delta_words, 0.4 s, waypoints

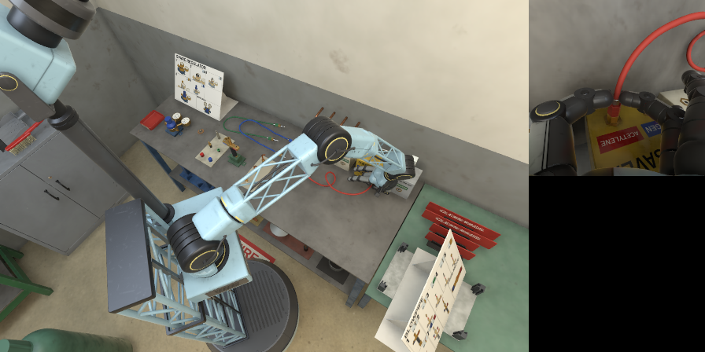R 322 1298 727, -26 93 27, -78 -37 51, 7, tips 0 -17 158, 30 99 174, 0 13 161, -30 99 174. Base. Camera 1344, -13 84 53, 99 15 0

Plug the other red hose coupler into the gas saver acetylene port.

R right 7 up 43 near 18 tipaway 0 open 20t500491500i500525483m500511499r500525484 B500500499
